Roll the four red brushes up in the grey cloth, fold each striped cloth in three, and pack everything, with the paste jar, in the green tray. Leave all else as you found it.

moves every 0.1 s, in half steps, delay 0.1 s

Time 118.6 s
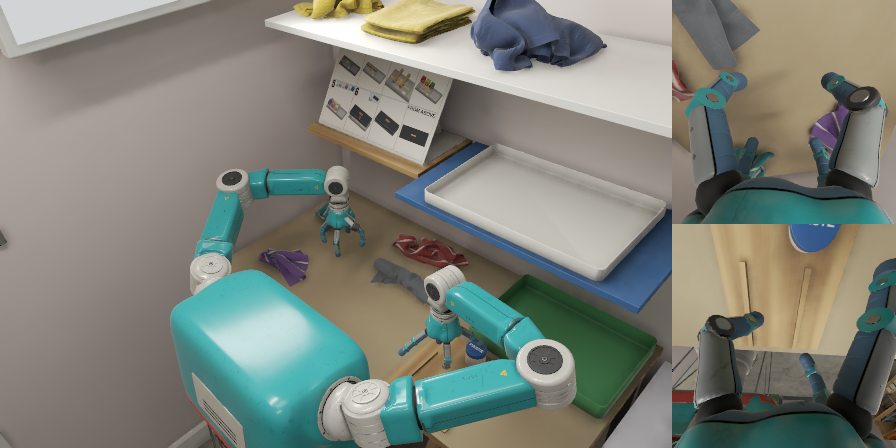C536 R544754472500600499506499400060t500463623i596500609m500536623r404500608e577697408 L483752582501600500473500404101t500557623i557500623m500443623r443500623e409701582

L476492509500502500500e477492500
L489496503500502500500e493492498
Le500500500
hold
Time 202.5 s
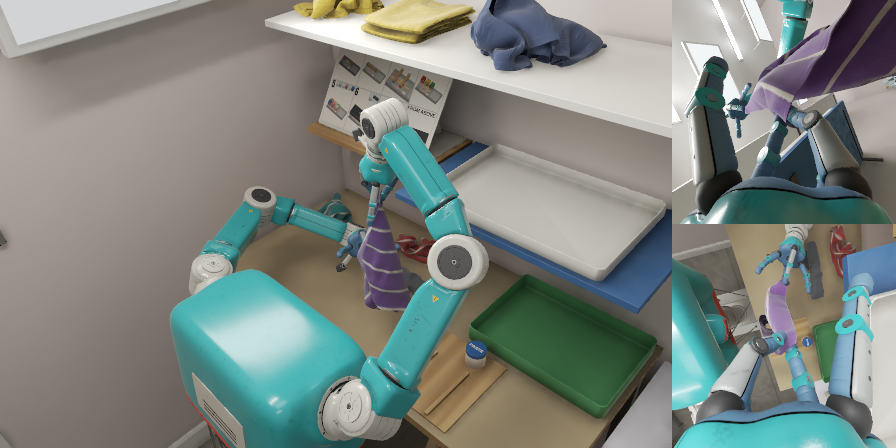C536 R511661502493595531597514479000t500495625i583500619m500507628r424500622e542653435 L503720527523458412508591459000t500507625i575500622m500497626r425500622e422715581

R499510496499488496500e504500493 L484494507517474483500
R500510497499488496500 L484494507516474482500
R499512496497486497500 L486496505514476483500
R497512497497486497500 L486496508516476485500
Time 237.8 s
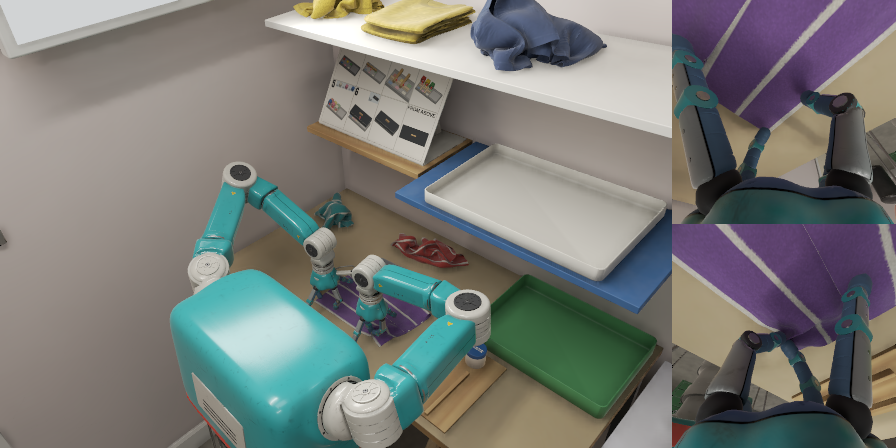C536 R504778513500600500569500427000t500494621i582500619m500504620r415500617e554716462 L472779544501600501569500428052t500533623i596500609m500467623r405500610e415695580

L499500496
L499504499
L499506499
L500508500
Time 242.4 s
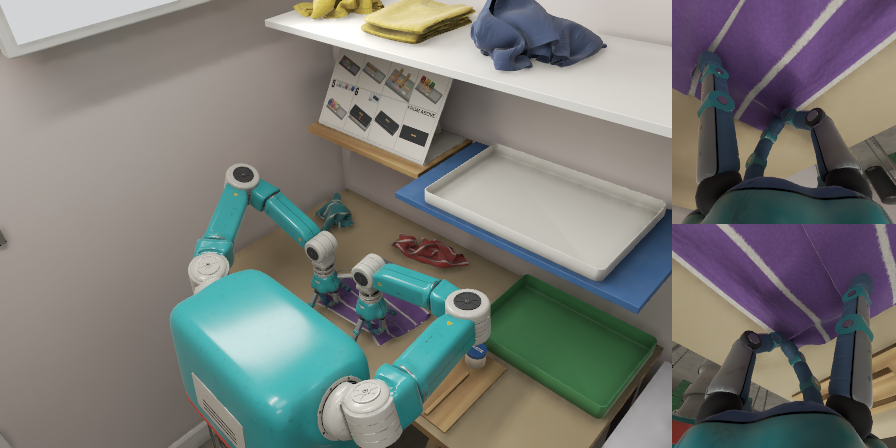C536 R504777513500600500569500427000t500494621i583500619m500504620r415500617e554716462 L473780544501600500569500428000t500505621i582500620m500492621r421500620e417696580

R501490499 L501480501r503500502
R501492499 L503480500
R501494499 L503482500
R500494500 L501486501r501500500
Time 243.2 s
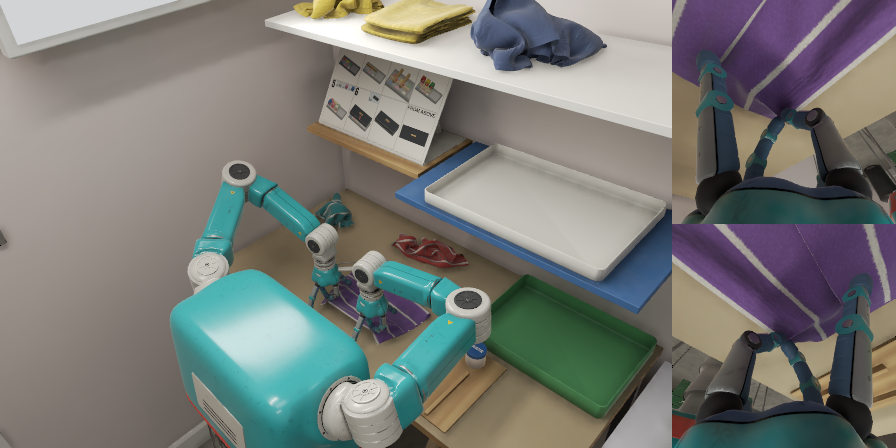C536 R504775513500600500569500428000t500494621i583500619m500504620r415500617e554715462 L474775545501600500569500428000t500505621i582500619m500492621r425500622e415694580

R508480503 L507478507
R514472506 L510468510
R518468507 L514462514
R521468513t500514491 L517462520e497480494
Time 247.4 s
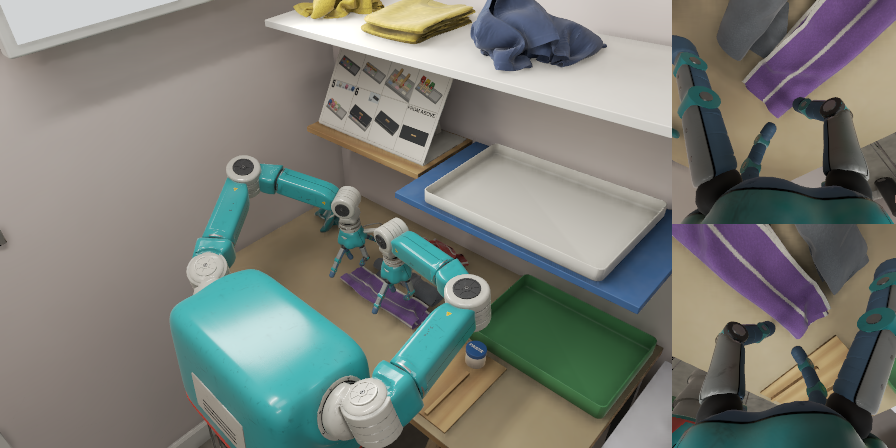C536 R523759530508599508569500427030t500478623i596500608m500522624r404500609e553705462 L495758565507600506569500427031t500522623i595500610m500478623r404500608e421689577

hold
hold
hold
hold
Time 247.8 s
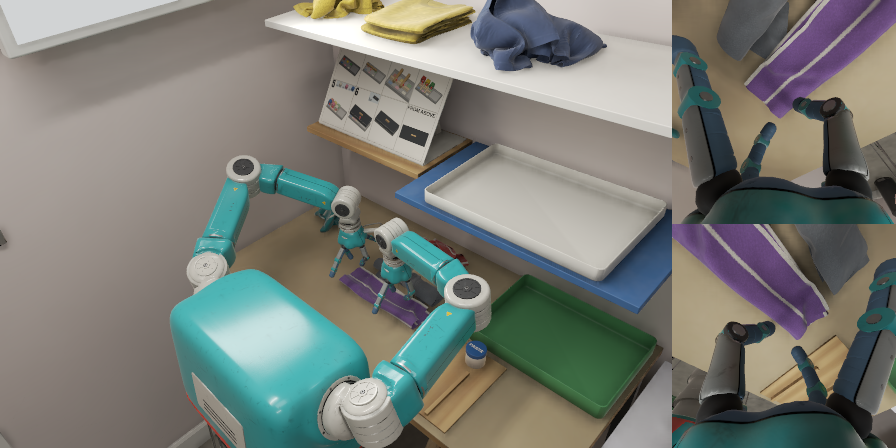C536 R523759530508599508569500427030t500478623i596500608m500522624r404500609e553705462 L495758565507600506569500427031t500522623i595500610m500478623r404500608e421689577

hold
hold
R499494490500496500500 L501498496500492500500t500502500m500498500
R500492480500492500500 L504500493499482499500t500508500m500492500
R502490470501488501500 L510500490499474499500
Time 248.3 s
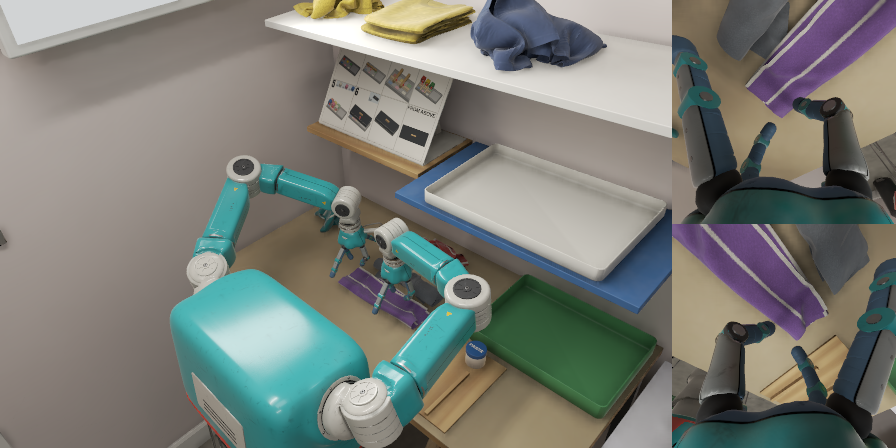C536 R523759528508599508570500429030t500478623i596500608m500522624r404500609e555705460 L495758565507600506572500431033t500523623i595500610m500477623r404500608e422689577

R501490463501486501500 L512502489497470500500t500505500
R502490462501484501500 L512502486497466500500e520492492
R502488462501484501500 L512502486497466500500m500499500
R501488460503484503500 L513502488497466500500
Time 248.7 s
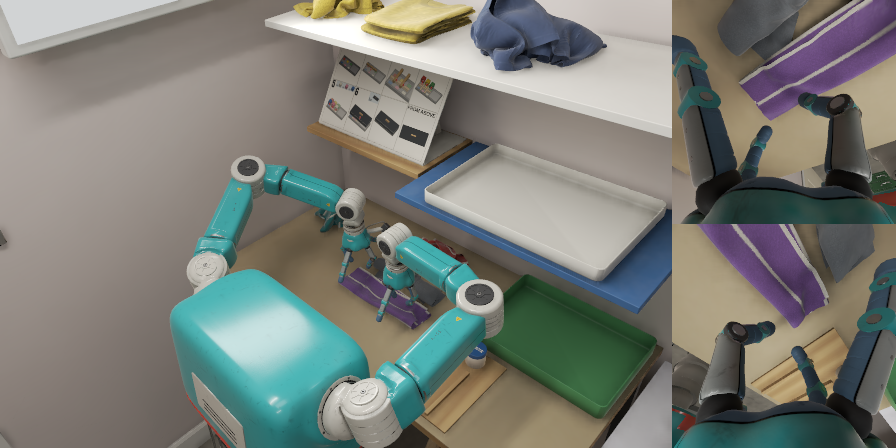C536 R524757521506599510578502437030t500478623i596500608m500522624r404500609e561704454 L498759563506600506586498449046t500530623i595500610m500470623r404500608e426688576

R501490460501484501500 L512502489497466500500
R502490462501484501500 L512502486499466499500
R502488462501484501500 L512502486499466499500
R502488462501484501500 L513502488497466500500
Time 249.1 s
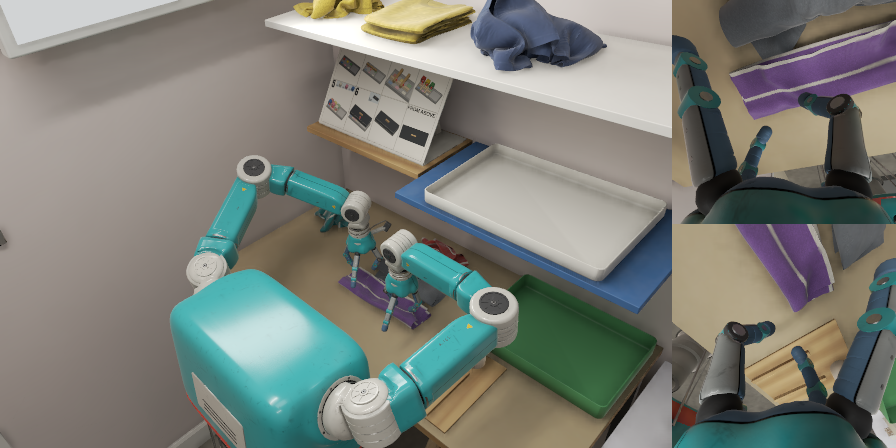C536 R524756513503599512585504447030t500478623i596500608m500522624r404500609e566704447 L501760560505600505596497473046t500530623i595500610m500470623r404500608e430688575

R504490460503484503500 L512504489497466500500
R505490459503486503500 L512508486497466500500
R506488458506486503500 L513514485497466500500
R508488459506486503500 L516520485497466500500
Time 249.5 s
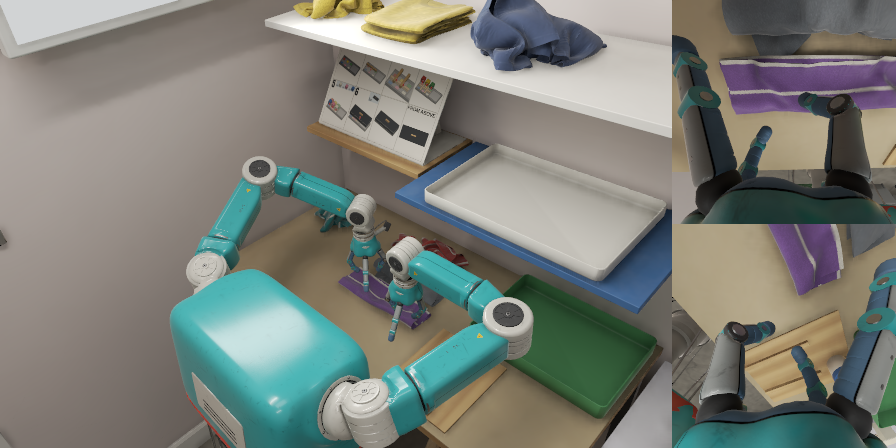C536 R526754504500599514590506457030t500478623i596500608m500522624r404500609e571704438 L504762557504600504600496499046t500530623i595500610m500470623r404500608e434689573

R511488459506486503500 L517524483497466500500
R511488459507486504500 L517524483499466501500
R511488459507486504500 L516524485499466501500
R511490459507486504500 L516526482499466501500
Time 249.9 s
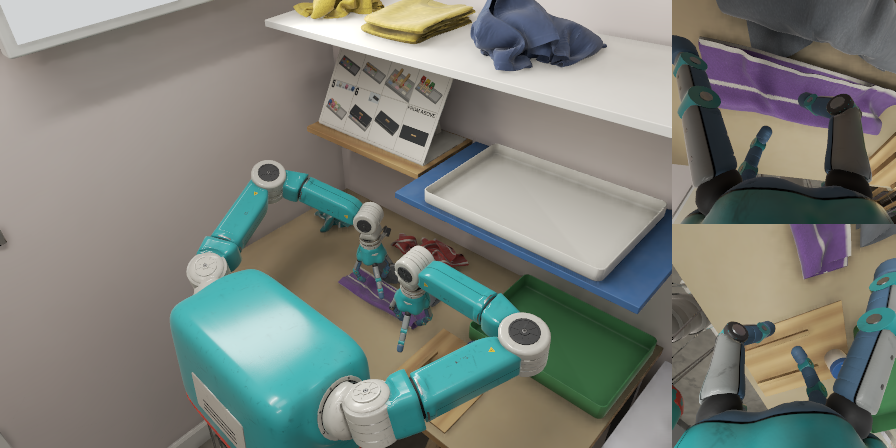C536 R528752495495598520594511468030t500478623i596500608m500522624r404500609e575704427 L508768554502600503597497525046t500530623i595500610m500470623r404500608e440692572

R511488459507488504500 L516526485497466500500
R511490462506488503500 L514522486497470500500e523508489
R509490469506490503500 L512518486499474501500
R505492476504492501500 L509512489499480501500
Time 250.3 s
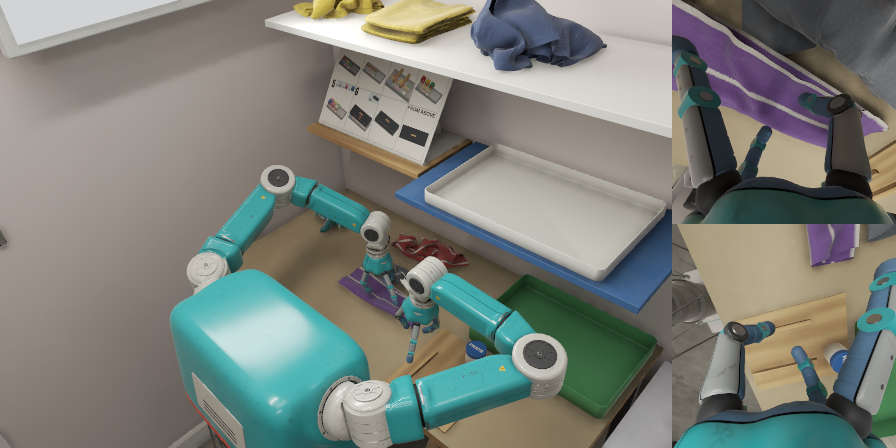C536 R531750487491597524596514478030t500478623i596500608m500522624r404500609e578705415 L511774551501600501588499548046t500530623i595500610m500470623r404500608e446694569

R503494483503494500500 L507508493499486501500
R500496492 L503508497
L499508499
L497510500
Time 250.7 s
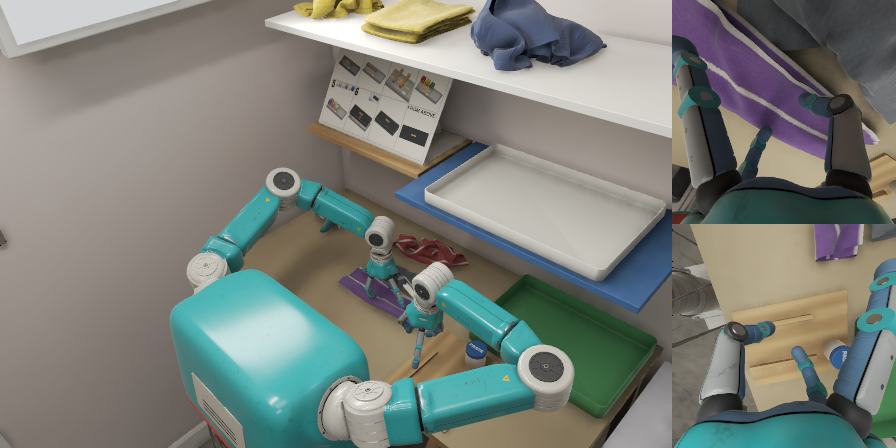C536 R531749484490596525597515482030t500478623i596500608m500522624r404500609e578705412 L512777550500600500583500555046t500530623i595500610m500470623r404500608e447696569

L499514499
L499514499
L500512500
L500508500
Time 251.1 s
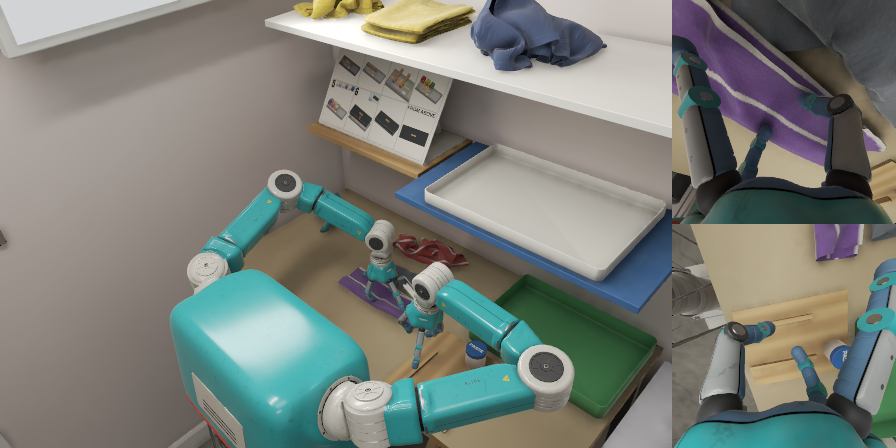C536 R531749484490596525597515481030t500478623i596500608m500522624r404500609e578705412 L512780550500600500583500555046t500530623i595500610m500470623r404500608e448698569

R499498499501500501500 L499504499
hold
Lm500501500
hold
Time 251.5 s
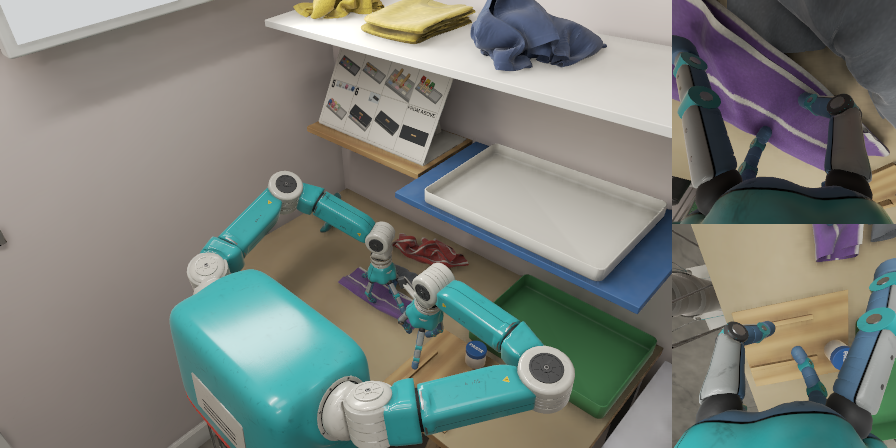C536 R531749484489596526597516481030t500478623i596500608m500522624r404500609e578705412 L512781550500600500583500555047t500530623i595500610m500470623r404500608e448698569

hold
L499502499t500495500m500505500
L500502497
Lt500495500
Lt500495500m500505500
L499502499500500500500t500495500i501500499m500505500
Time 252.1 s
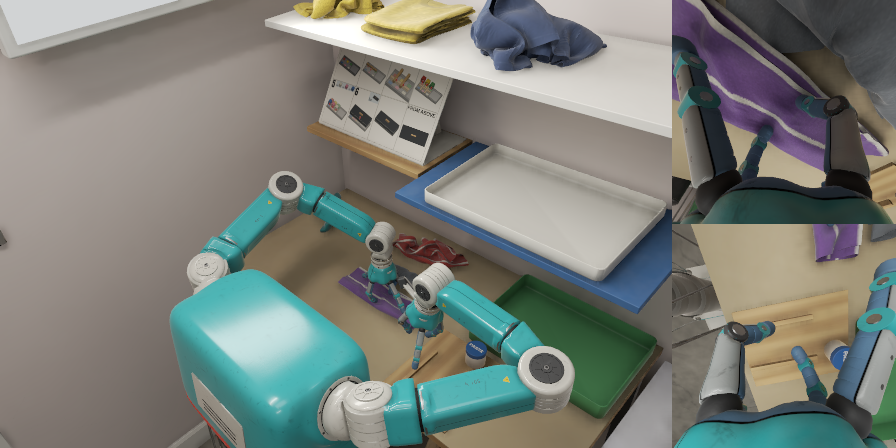C536 R531749484489596526597516481030t500478623i596500608m500522624r404500609e578705412 L513781550500600501583499555039t500525623i595500610m500473623r404500608e448698569

Lt500494500m500505500
L497502497t500494500m500505500
Lt500494500m500505500
Lt500494500i502500498m500506500
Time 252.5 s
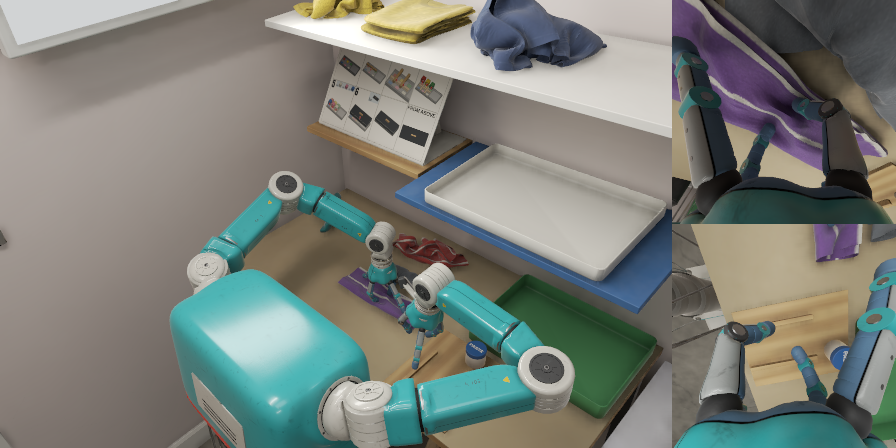C536 R531749484489596526597516481030t500478623i596500608m500522624r404500609e578705412 L513781550501600501583499555029t500520624i594500610m500477623r404500608e448698569

Lt500493499
Lt500493499m500506499
Lt500494499m500506499
Lt500495500m500506500
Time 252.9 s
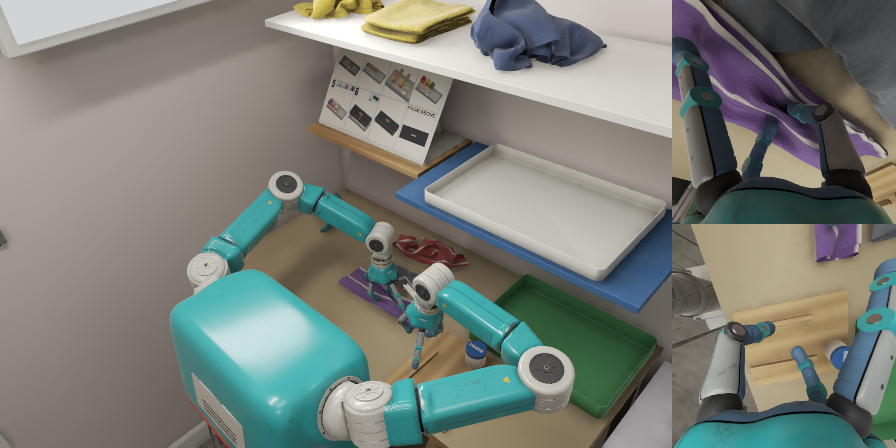C536 R531749484489596526597516481030t500478623i596500608m500522624r404500609e578705412 L513781550501600501583499555017t500513623i594500611m500483623r404500608e448698569

Lt500495500m500505500
Lt500495500m500505500
Lt500494500m500506500
Lt500494500m500506500
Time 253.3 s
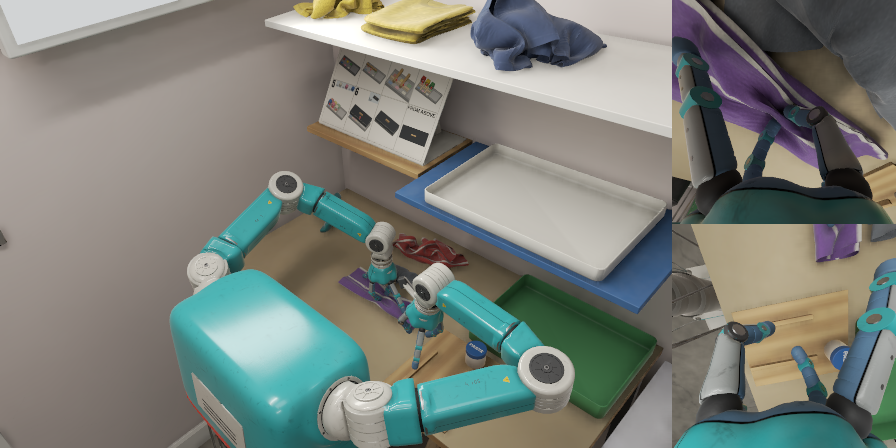C536 R531749484489596526597516481030t500478623i596500608m500522624r404500609e578705412 L513781550501600501583499555008t500508624i594500611m500487624r404500608e448698569

Lt500499499m500506499
Lt500497498m500504498
L497504500500500500500t500491495i501500499m500513493r502500502
Lt500484491i498500501m500521487r505500504
